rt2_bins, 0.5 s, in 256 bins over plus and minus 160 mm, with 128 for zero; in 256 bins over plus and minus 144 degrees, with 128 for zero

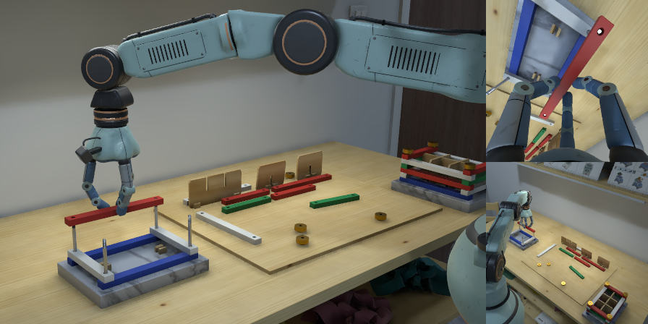R 557 424 113, -3 2 -100, 100 -2 -3, 21, tips 0 -20 147, 15 9 146, -15 10 146. Base. Camera -398 964 514, 72 -64 -28, -66 -75 1

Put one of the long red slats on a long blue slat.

0 128 128 127 128 128 128 243 128 128 128 128 128 128 128 128 128 128 128 128
